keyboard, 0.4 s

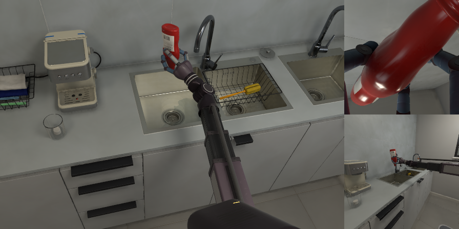R 26 847 1079, -62 -24 75, -78 5 -63, 46, tips 0 -41 146, 22 17 145, -19 15 144. Camera 1140, 4 76 65, 100 -5 0

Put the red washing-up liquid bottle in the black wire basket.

> d3 r1 w1 k1 j1 x15
